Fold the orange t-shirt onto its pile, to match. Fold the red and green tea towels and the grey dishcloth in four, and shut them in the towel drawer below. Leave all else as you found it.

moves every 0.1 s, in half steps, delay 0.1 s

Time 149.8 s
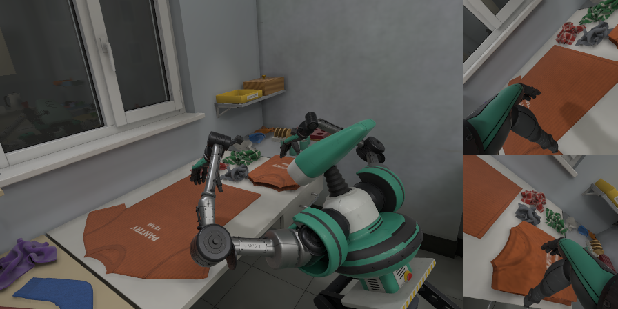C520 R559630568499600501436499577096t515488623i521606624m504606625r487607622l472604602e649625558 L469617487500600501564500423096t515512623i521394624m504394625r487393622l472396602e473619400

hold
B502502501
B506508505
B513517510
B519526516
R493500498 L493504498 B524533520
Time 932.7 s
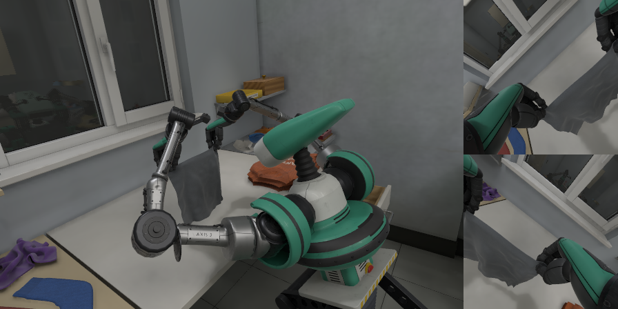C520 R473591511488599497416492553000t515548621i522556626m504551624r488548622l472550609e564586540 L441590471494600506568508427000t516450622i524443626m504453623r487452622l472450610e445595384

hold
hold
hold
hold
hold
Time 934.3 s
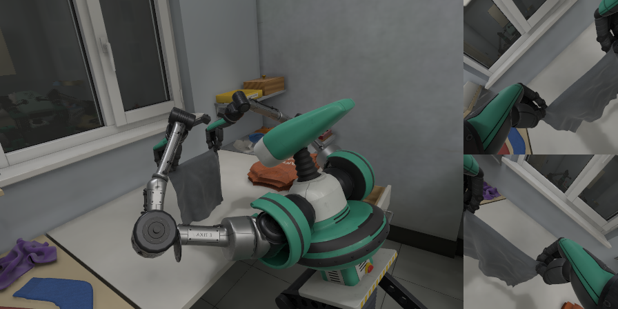C520 R473592511489599499415492553000t515548621i522556626m504551624r488548622l472550609e564585540 L441591471494600506568508427000t516450622i524443626m504453623r487452622l472450610e445596383

R499532496506496493500e496506501 L501524502497500499500
R499536496504496494500e498512505 L500528500
R498540501502498495500e498512505 L498530501497500499500
R494540502e498516507 L495528504499500498500
R492536507499500498500 L492528507499500496500e501506491
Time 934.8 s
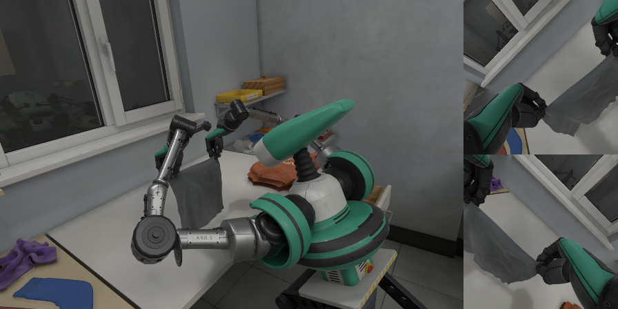C520 R473601511495600503414494550000t515548621i522556626m504551624r488548622l472550609e564588541 L441598471496600504568506427000t516449621i524443626m504452623r487452622l472450610e444599382

R487532511499500498500 L487526509497500497500
R482528515499500496500 L482522514t503481489
R477528519i498482492 L477522518497500499500
R474522523497500499500 L474520521
R474520521497500499500 L472518522499500498500
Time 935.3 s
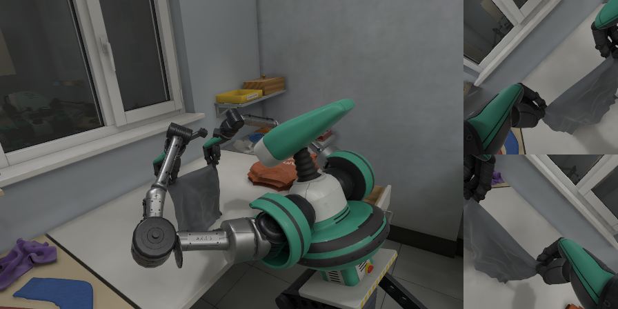C520 R469609515497600502414496550000t515548621i520556626m504551624r488548622l472550609e561592542 L437605475498600502568503427000t516449621i524443626m504452623r487452622l472450610e444600383

R474518521499500498500 L472518522499500498500
R473518523499500498500 L472518522
R473518523 L474520521497500499500
R474518521499500498500 L474520521
R476520520 L474520521
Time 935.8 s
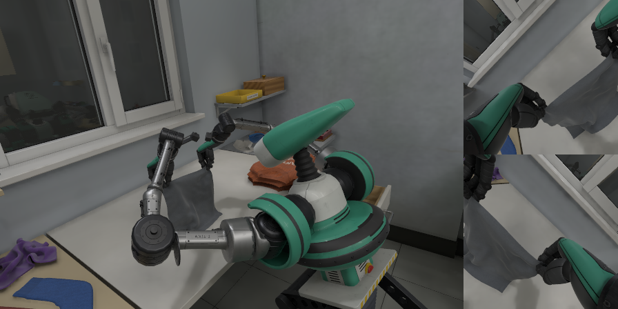C520 R461614520499600501414499550000t515548621i519556626m504551624r488548622l472550609e557595541 L430610481500600500568500427000t516449621i524444626m504452623r487452622l472450610e442601387

R476522520 L473520519500500500500
R476522520500500500500 L475522518499500498500
R476522522 L477524518
R476524520 L477524518
R477524519 L477524518
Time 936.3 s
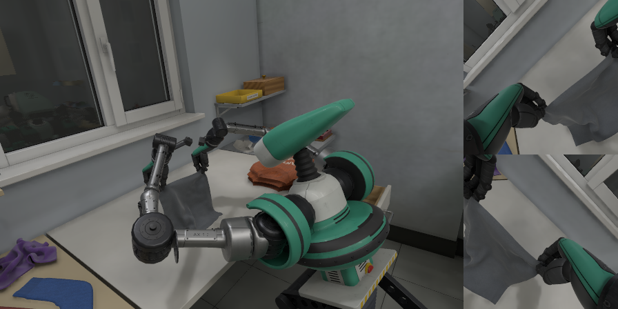C520 R455620525500600500414500551000t515548621i519556626m504551624r488548622l472550609e553598540 L423616486501600499568499427000t516449621i524444626m504452623r487452622l472450610e441602390

R479524519e492504497 L477526518
R479524519e492506497 L477526518
R479524517 L479528517
R480526516 L480528514e498500507
R480528516 L480530514
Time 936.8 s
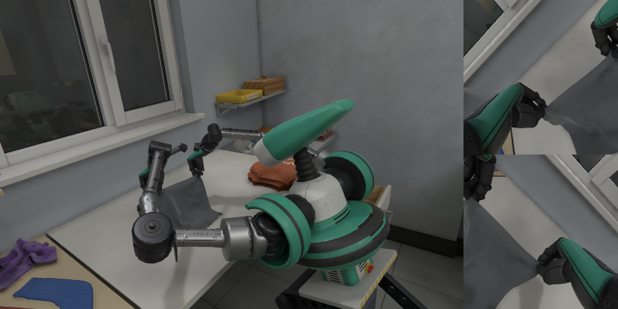C520 R449627530500600500414500550000t515548621i519556626m504551624r488548622l472550609e551601539 L417623491501600499568499427000t516449621i524444626m504452623r487452622l472450610e440604393

R482528515 L482528514
R486526514 L483528513
R487522511 L487524509
R491516510 L490518506
R494512507 L493512505
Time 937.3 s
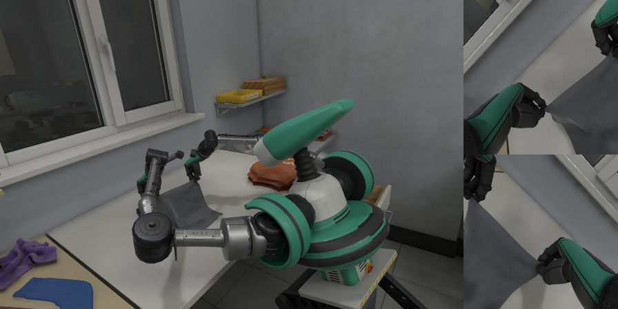C520 R445634533500600500414500551000t515548621i519556626m504551624r488548622l472550609e548604538 L413630494501600500568499427000t516448621i524444626m504452623r487452622l472450610e440606395

R497506503
L500502500
hold
hold
hold
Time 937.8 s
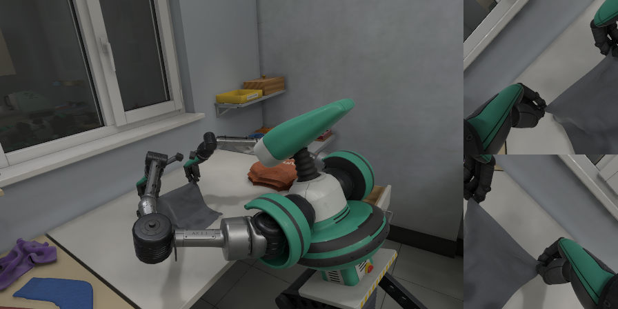C520 R444635534500600500414500551000t515548621i519556626m504551624r488548622l472550609e548604538 L412631495501600500568499427000t515448621i524444626m504452623r487452622l472450610e440606395

hold
hold
hold
hold
hold
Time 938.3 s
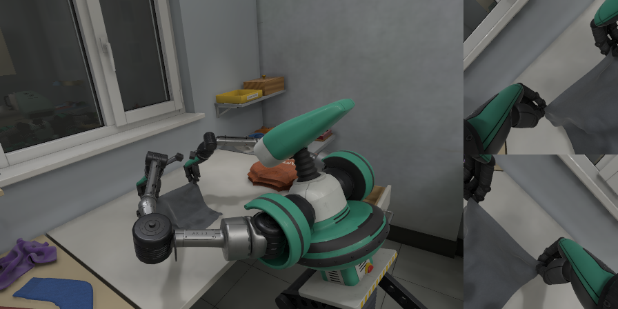C520 R444635534500600500414500551000t515548621i519556626m504551624r488548622l472550609e548604538 L412631494501600500568499427000t515448621i524444626m504452623r487452622l472450610e440606395

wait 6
R505500496 L501498497
R508500493
R512502487501502502500 L502498495501502502500
R515504483 L506500493
R519508478501502504500 L509502490501502502500
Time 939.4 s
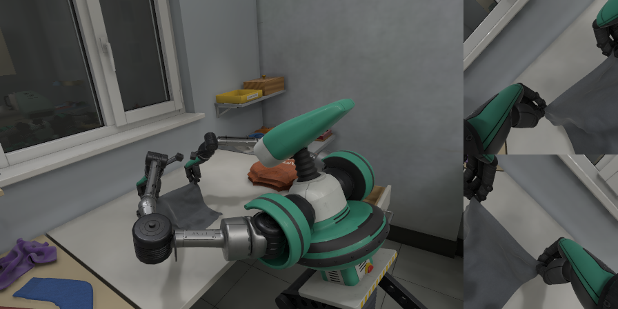C520 R445635532499600501414499551000t515548621i519556626m504551624r488548622l472550609e550605539 L413631494500600500568500427000t515448621i524444626m504452623r487452622l472450610e440606394

R520508475502502506500 L509502486503502503500
R522510474505502507500 L512504482505504502500
R520512475505500507500e522498513 L517508478505504502500
R520514475505500509500 L519512476504502505500
R520512475505500509500 L519514476504502505500
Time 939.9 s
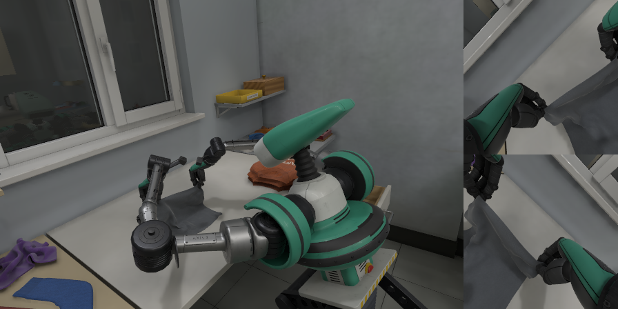C520 R450638526494600504415492552000t515548622i519556626m504551624r488548622l472550609e555605542 L416633490498600503566504425000t515448621i524444626m504452623r487452622l472450610e441608387

R521516477505500509500 L519516478506502504500
R520516479505500509500 L521516477505502502500
R520516479505500509500 L519518478503502503500
R521514481505500509500 L520518479504502505500
R519516482505500509500 L520520479506502504500
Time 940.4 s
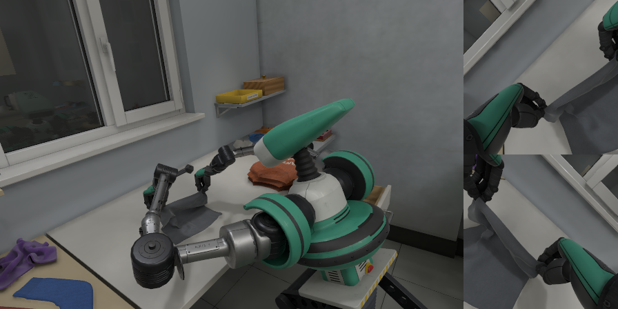C520 R455642521485598509416483552000t515548622i519556626m504551624r488548622l472550609e559607545 L421637484494600507564510424000t515448621i524444626m504452623r487452622l472450610e443611378

R519516482505500509500 L518520480506502504500
R517518483505500509500 L516522481503502503500
R517518483505500509500 L517524483503502503500
R518518485505500507500e511504506 L517524483505502502500
R518518485505500507500e511502506 L519522482505502502500
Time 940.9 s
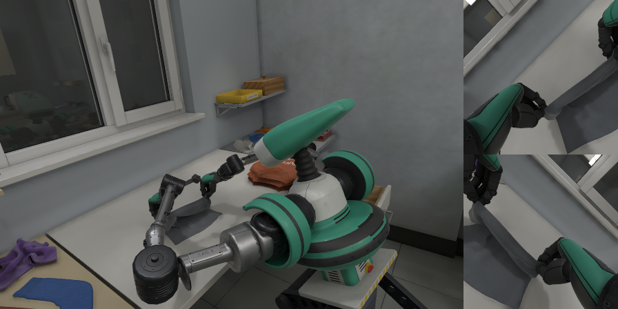C520 R459647516477596514418473551000t515547622i519556626m504551624r488548622l472550609e562610547 L425643480490599512563515424000t515448621i524444626m504452623r487452622l472450610e447614370

R516518485505500509500 L517524483503502503500
R516520485505500507500 L518524485503502503500
R515520488505500507500 L518524485503502503500
R515520488505500507500 L518524485505502502500
R515520488505500507500 L516524485505502502500
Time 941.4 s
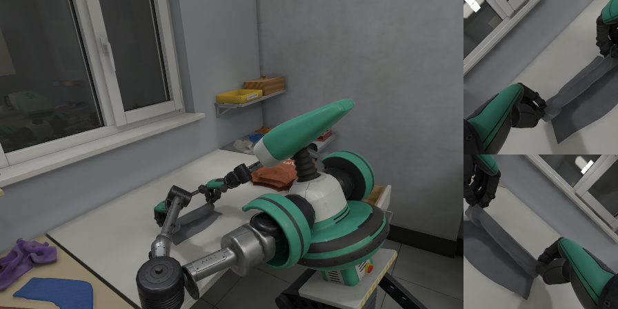C520 R463652513471594518420466549000t515547622i519556626m504551624r488548622l472550609e564612548 L430650476488598515561520423000t515448621i524444625m504452623r487452622l472450610e451616363

R515520488505500507500 L516524485503502503500
R515520488504500505500 L516526485503502503500
R513518489502500506500 L516526485
R511514489502498506500 L515524488503500501500
R512514491 L513520489503500501500
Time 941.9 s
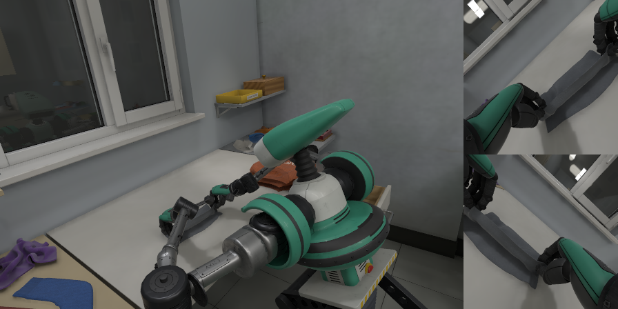C520 R466656510466592521422460548000t515547622i519556626m504551624r488548622l472550609e564616548 L433656472486597519559523423000t515448621i524444625m504452623r487452622l472450610e455617358

R509510495503500503500 L510514492503502501500
R505506496 L506510493
R503502497
Re500494500
hold
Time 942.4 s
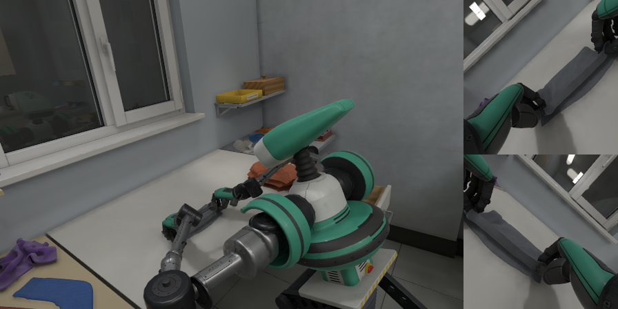C520 R468658509464591522423458547000t515547622i519556626m504551624r488548622l472550609e564616548 L435659471485597520559525423000t515448621i524444625m504452623r487452622l472450610e456618356

R500500500
hold
hold
R502498499 L503500497500504500500
R505498496501500502500 L504500494501508502500
R507498495 L506500493501510502500
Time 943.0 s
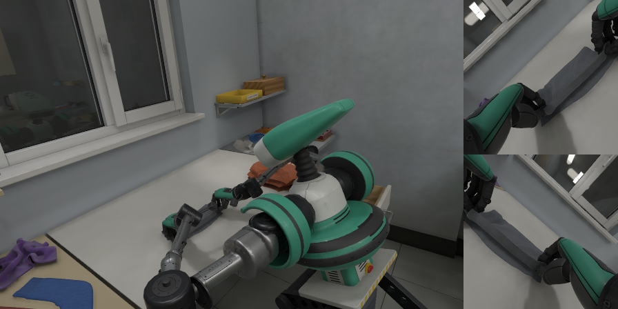C520 R468659509464591522423458547000t515547622i519556626m504551624r488548622l472550609e564616548 L435659471485597520557525422000t515448621i524444625m504452623r487452622l472450610e457618355

R505500496501500502500 L506500493500510500500
R505500496 L506500493499510498500
R505500496 L504500494500508500500
R504496499 L502498495
L501496497500502500500t503483490
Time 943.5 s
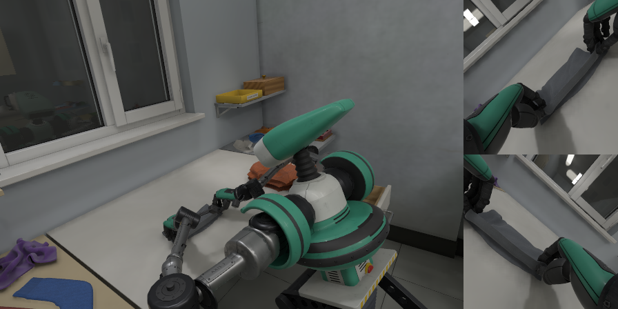C520 R469659508463590523423457547000t515547622i519556626m504551624r488548622l472550609e565616548 L437659469486597522551525418000t515448621i524444625m504452623r487452622l472450610e459618353

R500496500t502512494i501488495m500499499r499504500l500504500 Lt502492495i496511496m500499500r500496500l500496500
R500498500t500495500i502499498m500507500r499510501l499509500 Lt501509502i497500499m500490502r500494499l500491500
Rt500484502i502507499m500512501r500513501l500515500 Lt500520504i498493500m499484503r500481502l500485500
Rt499481503i501508500m500513502r501509500 Lt501523504i498491500m499486503r500486501l500487500
Rt499484502m500509501r501508499 Lt501528505i498491500m500488503r500492500
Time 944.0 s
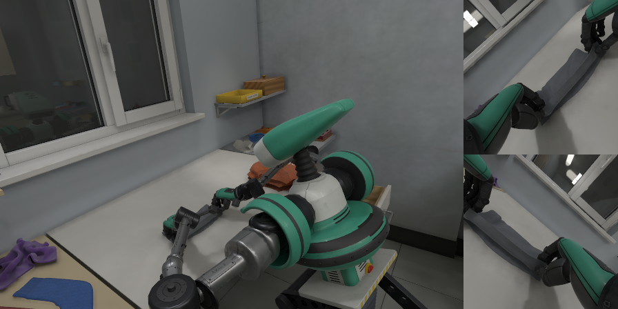C520 R469658508463590523423457547006t516538623i521559625m504559625r487559622l472561609e565616548 L437659469487597521550525417000t515456622i522440625m503444624r487440622l472438610e459618353

Rt499494501i500503500m500503500l500503500 Lt500512501i499496500m501496500r500498499
Lt500502500i500499500m501498500
Rt500501500l500501500 Lt500497500i500501500
R503496497 L503496497500504500500
R507494495501500502500 L504492494499508498500
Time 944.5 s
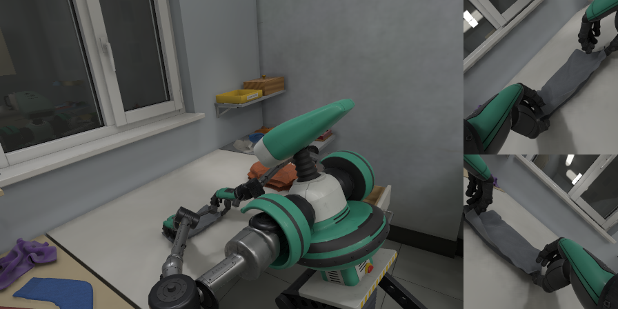C520 R469658508463590523423457547021t515529624i521564625m504565625r488565621l472566609e565616549 L437659469487597521550525417022t515472624i521435625m504436625r487435622l472433610e460618353

R512490491501498502500 L505488492497512497500
R513488491 L505484492495516498500
R515482490499496498500 L507478491495520498500
R513478491499494496500 L505474492492522497500
R512472491495492493500e514476503 L503472492490522497500
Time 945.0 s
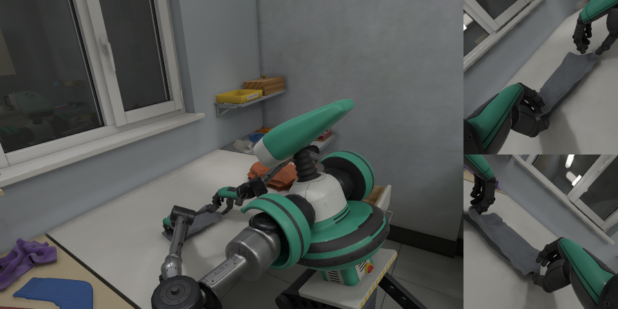C520 R472655506463590522422457545021t515529624i521565625m504565625r488565621l472567609e567615549 L439655467492598519539521410021t515471625i521435625m504436625r487435622l472433610e461617351

R510470494493492488500 L504470494490524495500
R507470497492492486500 L503468497490522495500
R504470500492490486500 L502468499490522497500
R501470504493488488500 L501470502492522497500
R500470504495486487500 L501470502492520497500
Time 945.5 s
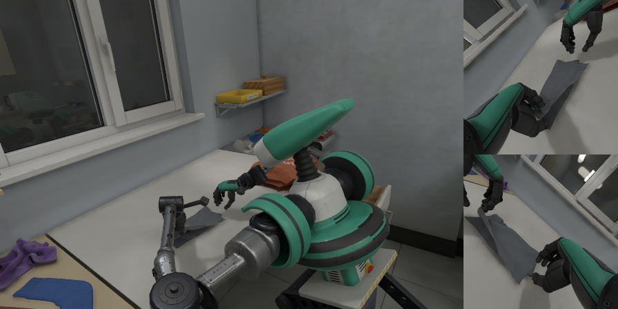C520 R474648505471595514415468541021t515529624i521565625m504565625r488565621l472567609e570609550 L439648466497599512520512403021t515471625i521435625m504436625r487435622l472433610e458616355

R498472507495486487500 L501472502493518498500
R497474508495486487500 L501476502494514500500
R496480506495488491500 L501482504496510500500
R497486503496492495500 L501488502497508499500
R499492503
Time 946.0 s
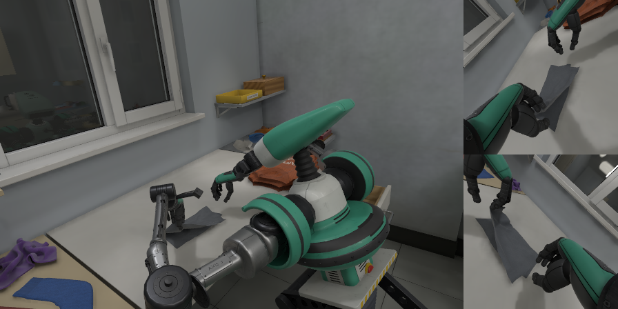C520 R474642506479598507408478532021t515529624i521565625m504565625r488565621l472567609e573607550 L440642466500600507507507400021t515471625i521435625m504436625r487435622l472433610e454615359

L500496500
R500498500500500500500
hold
hold
R501502497499502498500l500501500 Lt500499500r500501500l500501500
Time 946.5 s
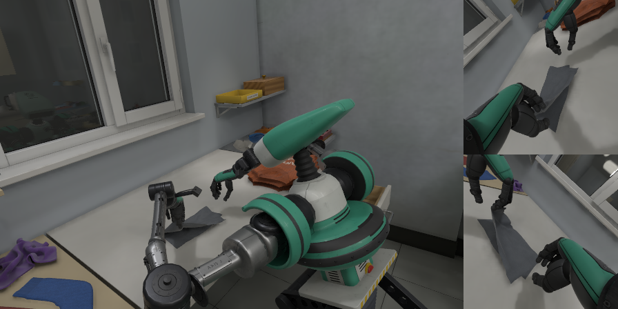C520 R474641506480598506407479531021t515529624i521565625m504565625r488565621l472567609e573607550 L440641466500600507506506400021t515471625i521435625m504436625r487435622l472433610e454615359

R500504496499506498500t500499500i500501500m500501500r500502500l500502500 Lt500498500i500502500m500502500r500502500l500502500
R500508494499512496500 Lt500496499m500501500r500505500l500505500
R496512491499518496500t500498500i500502500m500502500r500503500l500502500e472488489 Lt500498500m500502500r500503500l500502500
R495514487498520494500m500502500 Lt500497500r500504500l501504500
R495516487498522494500t500497500i500503500m500503500r500502500l500502500 Lt500492498i500504499m500502499r500503500
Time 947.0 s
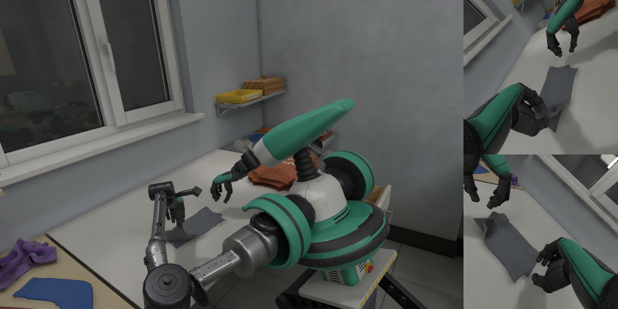C520 R473644504484598507411482542024t515527624i521566625m504567625r488568621l472569609e568605548 L440641466500600507506507400016t515468624i521437625m504438625r487439622l472437610e454615359

R497520486498524494500l500502500 Lt500499500i500502500m500501500r500501500l500502500
R495520487498524494500t500497500i500503500m500502500r500502500l500503500 Lt500494498i500504499m500502499r500502500l500502500
R495520487498524494500 Lt500502501i500500501m500501501r500501500l500501500
R495522487498524494500m500502500r500502500l500502500 Lt500499501i500503501m500504501r500502500l500502500
R495524487498524494500
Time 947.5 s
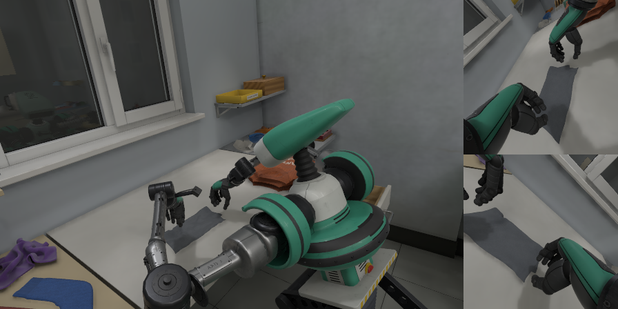C520 R472649501490599507421488560031t515524624i521570625m504569625r488570621l473572609e558605544 L440641466500600506506506400009t515464624i521440626m504440626r487442622l473440610e454615359

R493524488496526495500t500498500i500501500m500502500r500502500l500501500 Lt500497499i500503499m500502499r500504500l500504500
R493524488496524495500l500501500 Lt501486495i500508497m500504498r500505500l500505500
R494524490496520495500 Lt500496500i500506500m500506500r500505500l500505500
R497524493497516497500e480504486 Lt499500502i500502501m500504501
R499522496497510499500 Lt499502502i500504500m500504500
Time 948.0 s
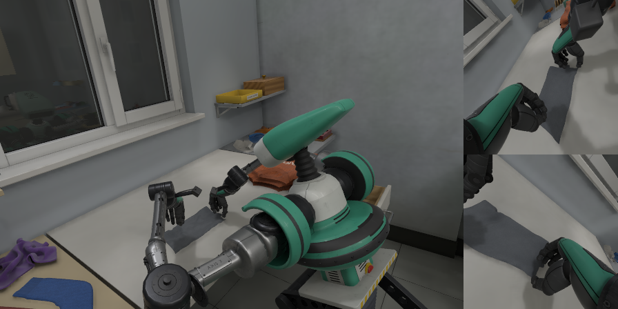C520 R471656498496600505434494575034t514522624i521571625m504571625r488572621l473574609e549608539 L440641466500600507506507400000t515459624i521447626m504447626r487448622l472447610e454615359

R499516498499506498500 Lt500499499m500501499
R499512498 Lt502486495i499510497m500505498
Lt503476489i498514494m500507497
Lt503475488i498515493
Lt503485494i500511496m500503499
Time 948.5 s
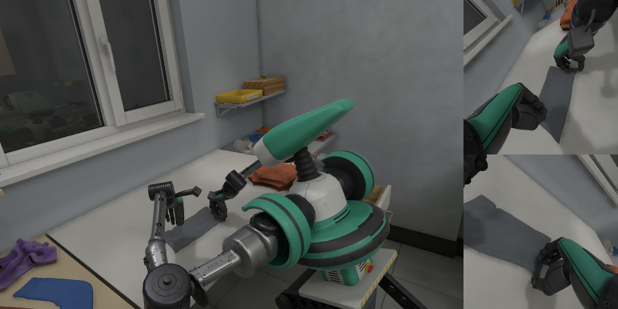C520 R471659498497600504436494577034t514522624i521571625m504571625r488572621l473574609e548609539 L440641466500600507506507400000t513455623i517448626m504450624r487449622l472447610e454615359

Lt503495498i503506498m500501500
Lt502500499i504504499m500499500
L499502498500496500500t501502500i501501499m500498500r500499500l500499500
L499506496498492501500t500504500i500498500m500497500r500497500l500497500
R500500500500498500500 L498512494498486501500t500509501i501490502m500493501r500493499l500493500
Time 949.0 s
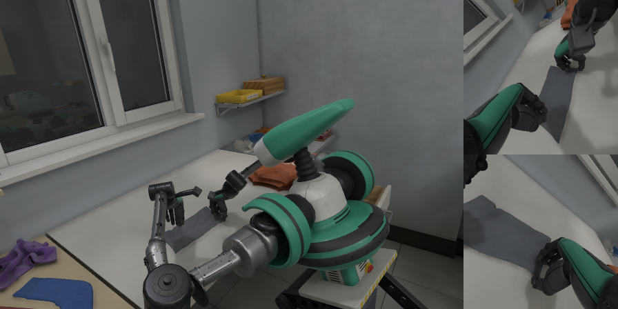C520 R471658498497600505436494577034t514522624i521571625m504571625r488572621l473574609e548609539 L439642466500600506509506401000t514459623i521448626m503448625r487448622l472446610e455615358

L497516493500482500500t500506501i500494501m501495501r500495500l500495500
R499498498500496500500 L494520490500478500500t501509501i500492500m501491501r500492500l501495499
R501498497500494500500 L494524490500474500500t501502500i500499499m500497500r500497500l500497500
R499498498500494500500 L496524489498474501500t501506500i500494499m500493500r500493500l500493500e509508486
R499500498500494500500 L498526488498474501500t500501500i500498499m500498499r500498500l500496500e508508488
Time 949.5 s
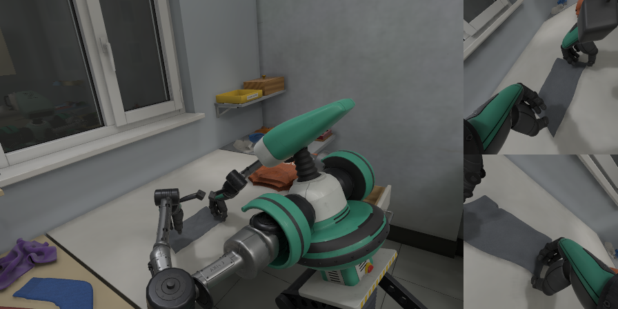C520 R471658498496600504433494574034t514522624i521571625m504571625r488572621l473574609e549609539 L438647463499600506528506404014t515468624i522439626m504439626r487439621l472438609e457616355

R499500498500494500500 L495526487498472501500t500506501i499494500m500493500r500493500l500492500e508508488
R500496500500492500500 L494524490500472500500t500502500i500498500m500498500r500498500l500497500e508502488
R500498500500494500500 L496526489500474500500t500507500i500493500m500493500r500493500l500493500e506502493
R500500500498494501500 L498526490500476500500t500506500m500494500r500494500l500494500e504502494
L500526496500482500500i500495500m500495500l500495500e501502497
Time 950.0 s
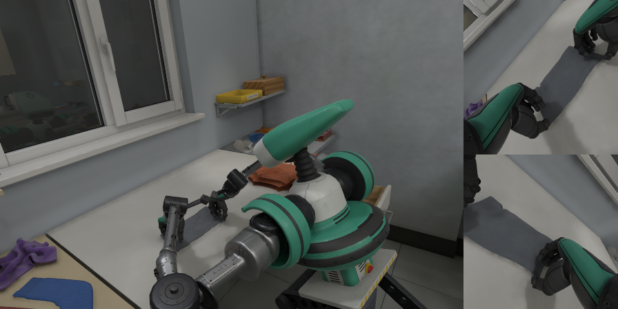C520 R470658497496600504429495570034t514522624i521571625m504571625r488572621l473574609e550609540 L437654460498600505550505414030t515475624i521431625m504431625r487430622l473428609e459617353

L502522499501490502500e500502500
L502518499499496503500
L499512498500498500500
L500506500500498500500
hold
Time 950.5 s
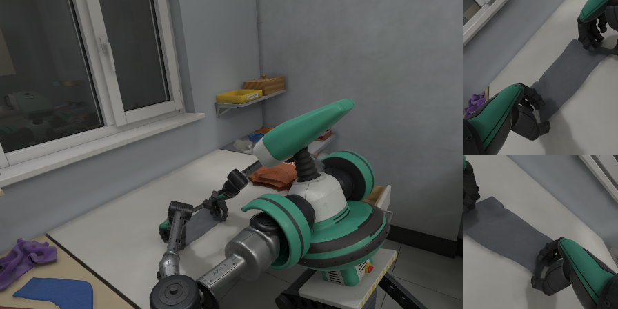C520 R470659497496600503429495570034t514522624i521571625m504571625r488572621l473574609e550609540 L437659460497600505555505417034t515477624i521429626m504429625r487428622l472426609e460618353

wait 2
R500500500 L500500500
R500504500 L500502500
R500506500 L500506500
R500506500 L500506500
R500506500 L500506500
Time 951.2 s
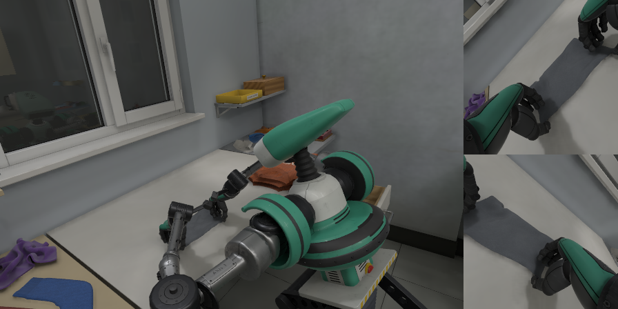C520 R470659497496600503429495570034t514522624i521571625m504571625r488572621l473574609e550610540 L437659460497600504555505417034t515477624i521429626m504429625r487428622l472426609e459618353

R500506500 L500506500
R500506500 L500506500
R500506500 L500506500
R500506500 L500506500
R502506499 L502508499
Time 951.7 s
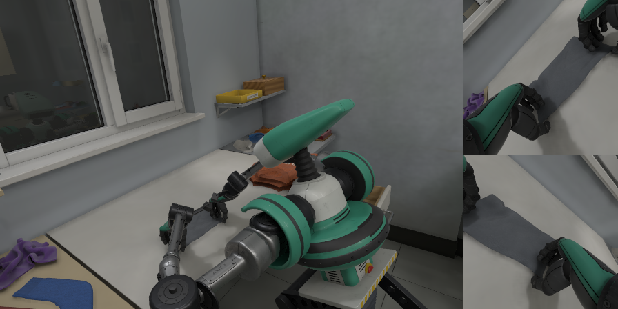C520 R470661497496600503428495570034t514522624i521571625m504571625r488572621l473574609e550611540 L437661461497600504555505417034t515477624i521429626m504429625r487428622l472426609e459618353

R502506499 L502508499
R500506500 L500506500
R500506500 L500506500
R500508500t501500500 L500508500
hold
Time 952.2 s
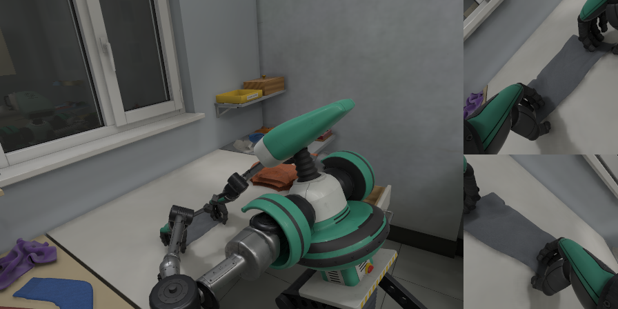C520 R470662497496600503429495570034t514522624i521571625m504571625r488572621l473574609e550611540 L437662461497600505555506417034t515477624i521429626m504429625r487428622l472426609e459618353

R499506503t501500501 L498506501
Lt501501500
hold
hold
Rt501500500
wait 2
L500506500499500498500
R498506501499500498500 Lt501501501
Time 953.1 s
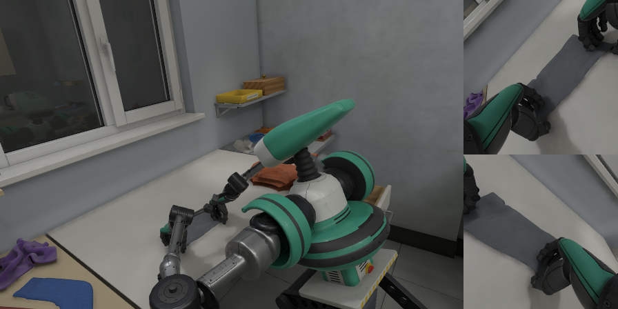C520 R470662497496600503428495570034t515522624i521571625m504571625r488572621l473574609e550611541 L437662461497600504555505417034t515477624i521429626m504429625r487428622l472426609e459618353

R498506501499500496500t502500500 L498504501497500499500
hold
Rt501502500r500496500l500496500 L500506500t501498500i500502500m500501500r500505500l500504500
Rt501508499i500498500m500499500r500494500l500495500 Lt501493498i500504499m500502499r500507500l500507500
Rt501514497i499495499m500497499 Lt501490498i500506499m500503499
